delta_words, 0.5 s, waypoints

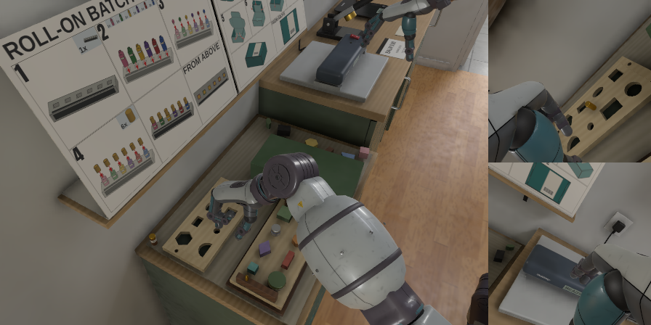R 426 500 989, -3 100 2, -78 -3 63, 119, tips 21 -14 152, 30 130 154, 6 130 155. L -51 689 473, -18 96 -22, 86 5 -50, 20, tips 21 -30 153, 23 -86 155, 9 -54 92. Camera 783, -1 70 71, 100 2 0

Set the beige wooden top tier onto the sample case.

R right 0 tipaway 0t500500500i500500500m500500500 L left 48 down 20 away 80 tipaway 13 cw 1 tipright 9 close 1t500500500i500500500m500500500
